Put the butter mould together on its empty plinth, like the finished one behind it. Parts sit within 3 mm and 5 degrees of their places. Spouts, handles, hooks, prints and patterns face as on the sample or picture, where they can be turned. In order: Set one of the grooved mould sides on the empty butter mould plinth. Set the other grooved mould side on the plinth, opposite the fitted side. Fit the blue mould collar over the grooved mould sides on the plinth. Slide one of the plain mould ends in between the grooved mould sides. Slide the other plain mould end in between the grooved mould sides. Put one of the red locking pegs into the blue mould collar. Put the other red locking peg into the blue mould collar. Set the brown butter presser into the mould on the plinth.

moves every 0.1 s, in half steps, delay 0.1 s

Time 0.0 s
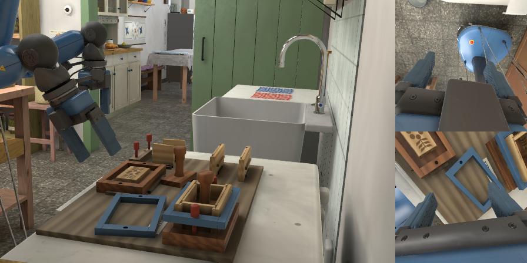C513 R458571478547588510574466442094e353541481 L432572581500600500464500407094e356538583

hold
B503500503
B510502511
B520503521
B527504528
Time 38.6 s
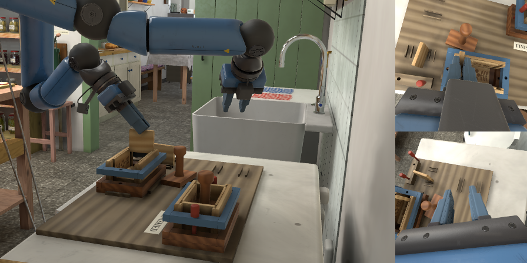C513 R528553528489574567599500516030e455501484 L474570530567572484478499402008e386561593

L500532500
L498532501
L498530501
L500526500
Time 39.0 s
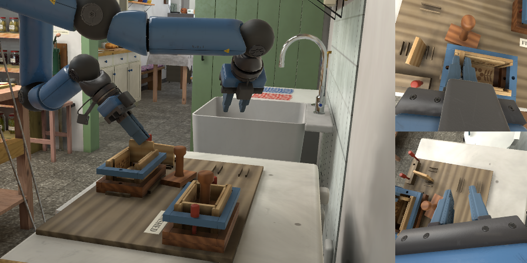C513 R528553528489574567599500516030e455501484 L474577530567572484478499402008e384561595

L500520500
L500514500
hold
hold
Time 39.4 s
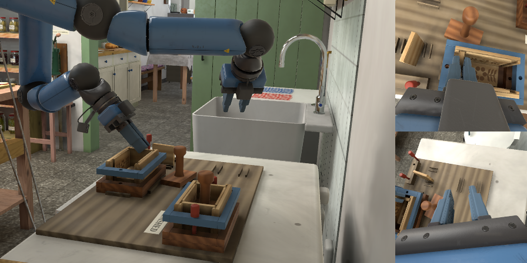C513 R528553528489574567599500516030e455501484 L475582530567572484478499402008e383560596

L498500501500500500510
L498500501500500500509
hold
L500500500
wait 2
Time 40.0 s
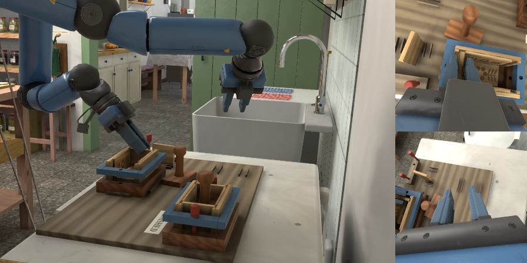C513 R528553528489574567599500516030e455501484 L474582530567572484478499402017e383560596

L500496500
L502484499
L503470503500502500511
L512464520500504500500
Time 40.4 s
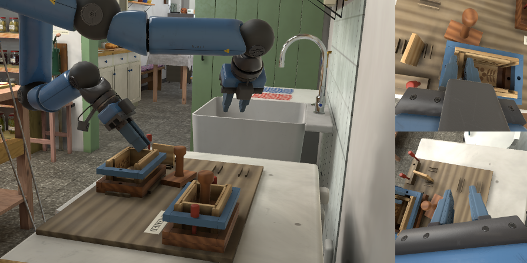C513 R528553528489574567599500516030e455501484 L475579530567572484478499403017e383561596

L522468542500506500500
L533482566501510502500
L540496582502514501500
L537508579502514499500
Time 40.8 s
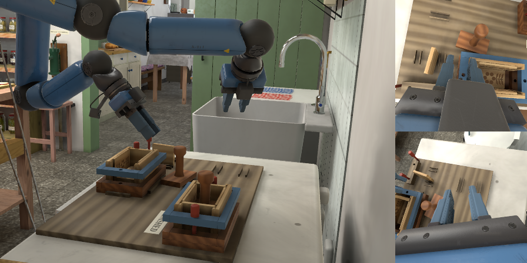C513 R528553528489574567599500516030e455501484 L481574541565573480472499404028e381560594

L530516562500510500500
L519520540500506500500
L510518522
L503512510502500499500
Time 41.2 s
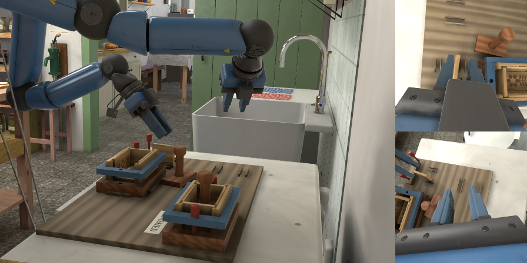C513 R528553528489574567599500516030e455501484 L486578553564573475465499406028e377560590

L501504502
hold
hold
L500512500
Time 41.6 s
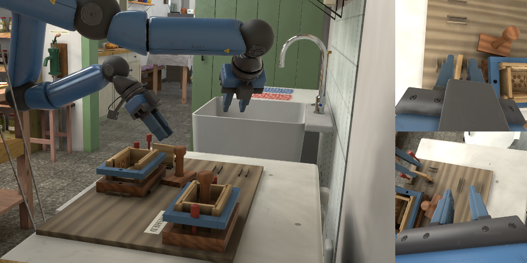C513 R528553528489574567599500516030e455501484 L487579554564573476465500406028e376560589

L500522500
L498524499
L498520499
L500512500
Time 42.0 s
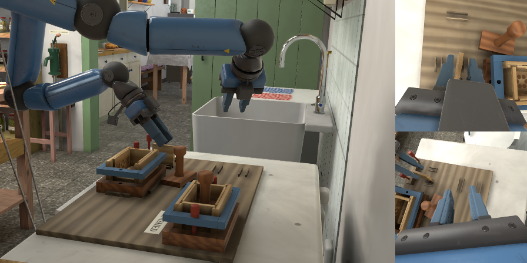C513 R528553528489574567599500516030e455501484 L487584554564573476465500406028e375560590

L500506500
L500502500
hold
L500498500500500500472
hold
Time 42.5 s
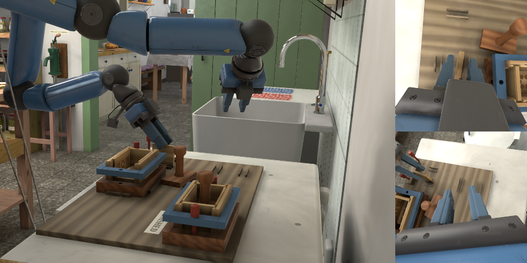C513 R528553528489574567599500516030e455501484 L487585554564573476465500406028e374560590

L500500500
hold
hold
hold
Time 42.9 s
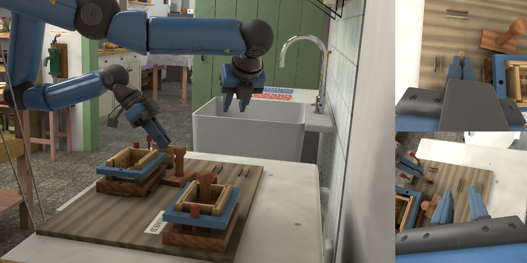C513 R528553528489574567599500516030e455501484 L487585554564573476465500406008e375560590

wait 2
L500486500
L500472500
L499458496
L498446492
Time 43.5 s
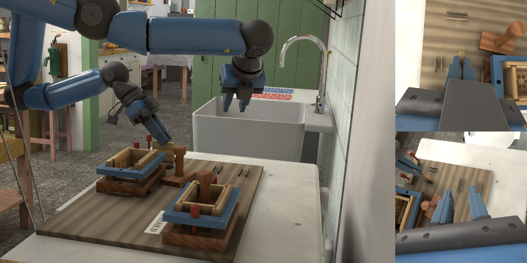C513 R528553528489574567599500516030e455501484 L487582554564573476465500406008e375560590

L491436474500498500500
L482430451500496500500
L473438425500494500500
L467452403500494500500
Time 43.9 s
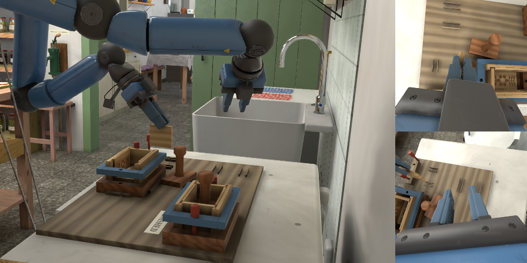C513 R528553528489574567599500516030e455501484 L484568548564573477467500406008e381561590

L462470392500494500500
L461484390498492501500
L462498394498492501500
L464506402500494500500
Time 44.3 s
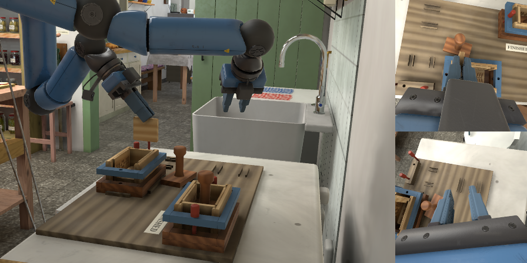C513 R528553528489574567599500516030e455501484 L476561525566573481473500404008e393562586

L471510419501496502500
L478514436501496502500
L484516459
L490514478
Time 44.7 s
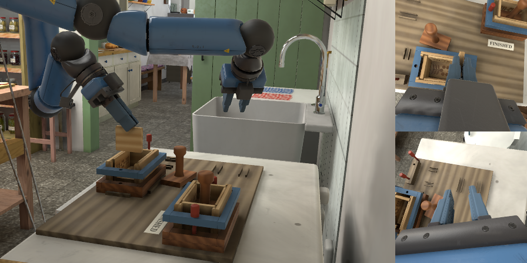C513 R528553527489574567599500516030e455501484 L469563506566573485477500403008e399561575

L495508491498500501500
hold
hold
hold
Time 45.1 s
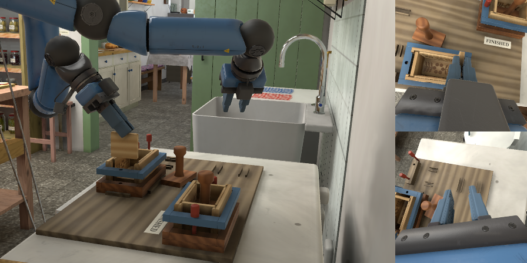C513 R528553528489574567599500516030e455501484 L468565504566574484477500403008e399561575

L502506501
L502510501498500499500
L501512502
L498514501
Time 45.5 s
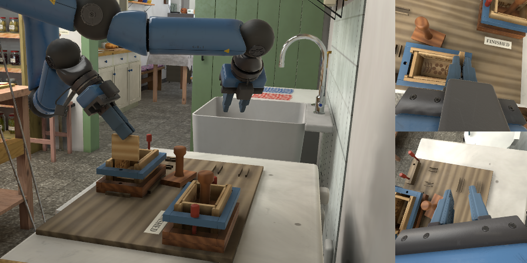C513 R528553527489574567599500516030e455501484 L469567504566573484477499403008e398561576

L500516500
L500518500
L500524500
L498530501
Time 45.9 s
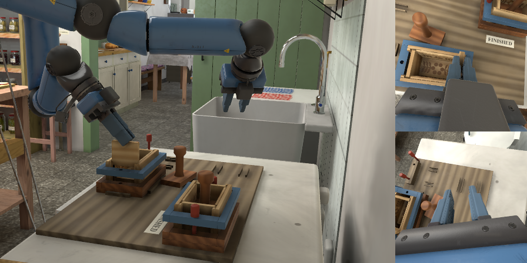C513 R528553528489574567599500516030e455501484 L469571504566573484477499403008e397562578

L498532501
L500532500
L500530500
L500528500
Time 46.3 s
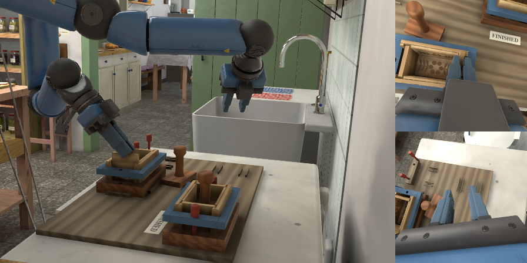C513 R528553528489574567599500516030e455501484 L469578504566573484477499403008e396562580

L498520501
L498512501
hold
L500502500
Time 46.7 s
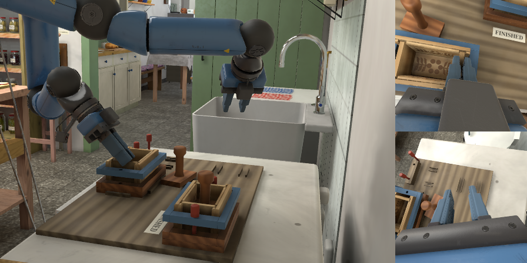C513 R528552528489574567599500516030e455501484 L469582504566573484477499403008e395562582

hold
hold
L500500500
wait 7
L500500500500500500510
L500500500500500500509
hold
hold
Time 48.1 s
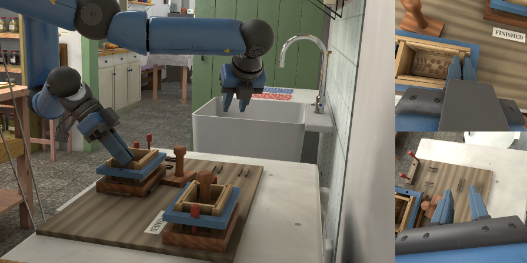C513 R528553528489574567599500516030e455501484 L469582504566573484477499403009e395562582

hold
hold
L500496500
L501482502
L504470507
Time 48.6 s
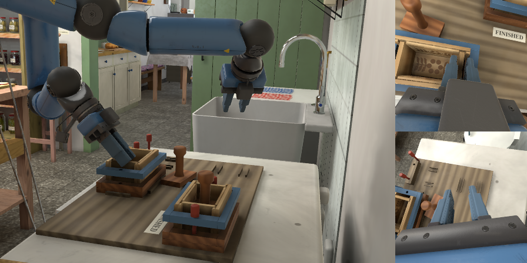C513 R528553528489574567599500516030e455501484 L469582504566573484477499403017e395562582

L513468532
L525470560
L537472587
R497500503 L546474606
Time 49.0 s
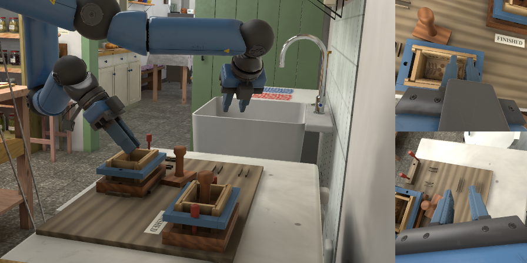C513 R528553527489573567599500516030e455501484 L472575511566573483477499403017e394562584

R489504511 L551478615
R475510523 L551480617
R457516539 L549480617
R436522555 L550482619
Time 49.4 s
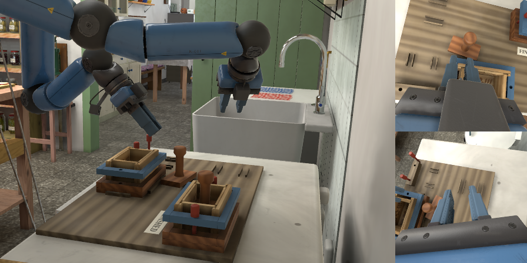C513 R526554530489574567599500516030e452508485 L483570535566573483477498403017e387561590

R420528570 L552484618
R412532578 L552484618
R409534583 L552486620
R411534583 L552488618
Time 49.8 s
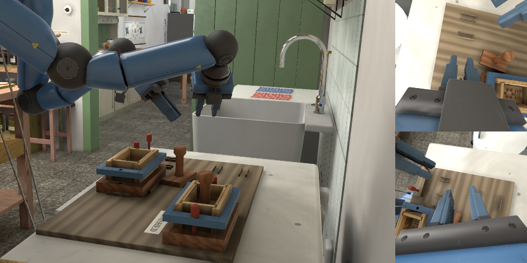C513 R509560545489574567599500516030e438529492 L494566561566573483477498403017e387562586

R410536581 L551488615
R410538581 L548488607
R414538578 L540490591
R420536572 L531492572
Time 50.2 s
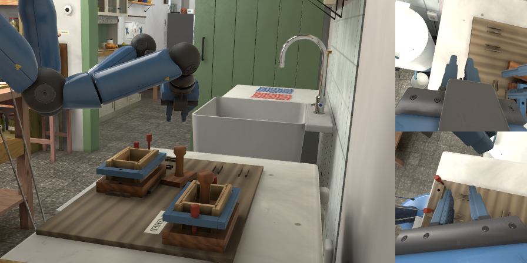C513 R489568563489574567599500516030e422543498 L505564586566573483477498403017e399562585

R433532558 L522494550
R448528544 L514496529
R464524529 L506498513
R482518517
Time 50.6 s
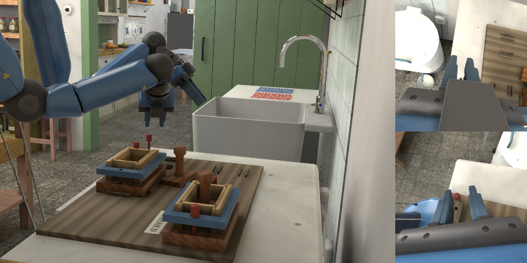C513 R474575577489574567599500516030e411548501 L511562599566573483477498403017e406561588

R491510507
hold
R500498500
hold
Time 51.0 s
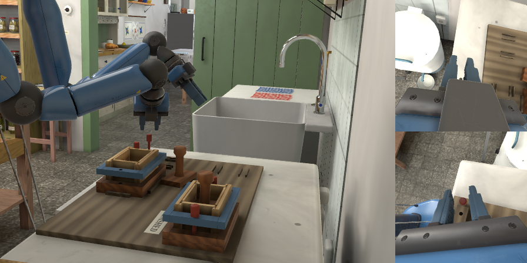C513 R472578579489574567599500516030e409549502 L511562599566573484477499403017e407561588

hold
R500502500
R500516500
R500528500
R499532498
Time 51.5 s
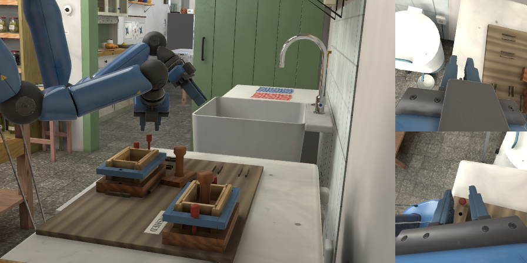C513 R472580579489574567599500516030e409550501 L511562599566573484477499403017e407561588

R500528500
R500518500
R500506500
hold
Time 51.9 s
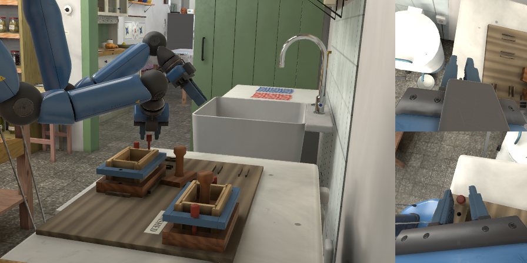C513 R472585579489574567599500516030e409550501 L511562599566573484477499403017e407561588

R500500500499500498470
hold
hold
hold
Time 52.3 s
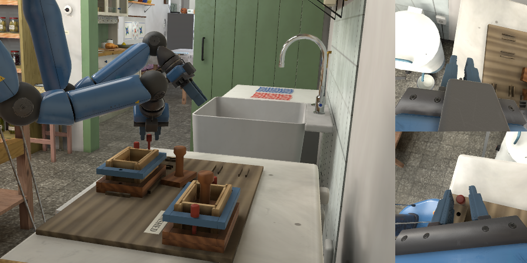C513 R472586579490574567599499516030e409550501 L511562599566573484477499403017e407561588

hold
hold
hold
hold
R500486500
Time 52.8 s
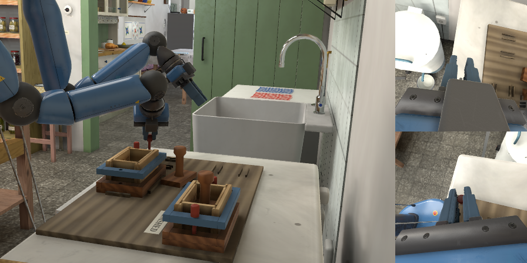C513 R472585579490574567599499516013e409550501 L511562599566573484477499403017e407561588

R500470500
R500458500
R501452496500502500500
R501452475500508500500
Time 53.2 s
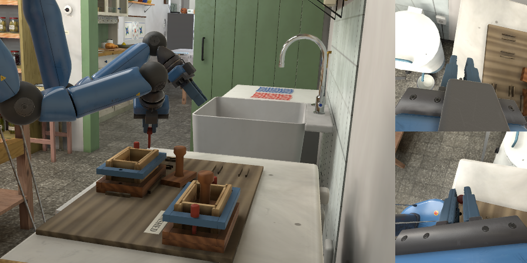C513 R472577579490574567599499515013e409550502 L511562599566573484477499403017e407561588

R503456449500514500500
R505464422500520500500
R506470401500526500500
R504480395500530500500
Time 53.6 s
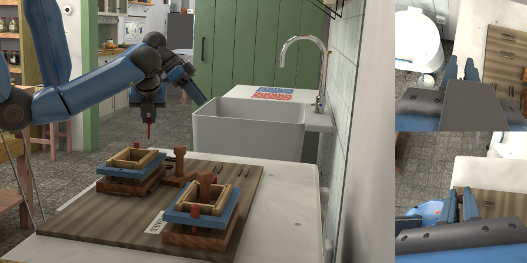C513 R473569566499574567600499503013e406552497 L511562599566573484477499403017e407561588

R505488397500528500500
R504496412500524500500
R505502430500520500500
R504508453498514501500
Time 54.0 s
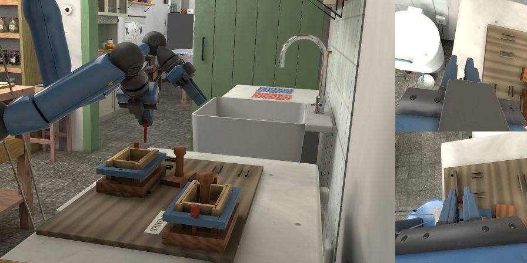C513 R474567543514574566598499481013e396558486 L511562599566573484477499403017e407561588

R501512475498508501500
R501510489
hold
hold
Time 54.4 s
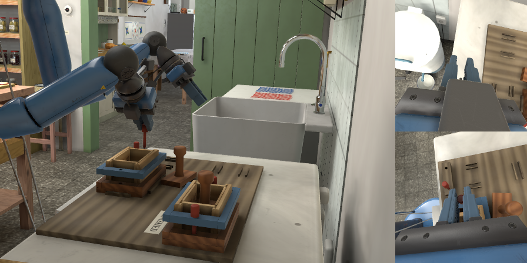C513 R474569539516574565597499477013e394558485 L511562599566573484477499403017e407561588

hold
R499504498
R499508498499500498500
R499512498
R500512500
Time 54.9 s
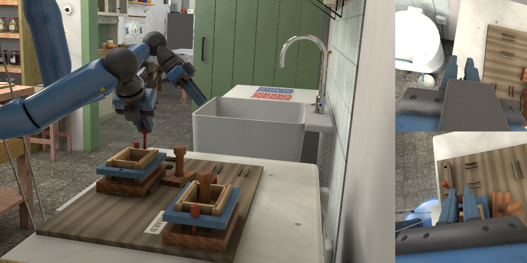C513 R474570539517574565597498477013e393559485 L511562599566573484477499403017e407561588

R500516500
R498518501
R498522501
R498526501
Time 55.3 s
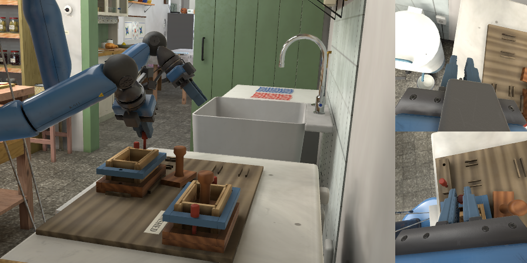C513 R474575539517574565597498477013e391559484 L511562599566573484477499403017e407561588

R500524500
R500520500
R500518500
R500518500
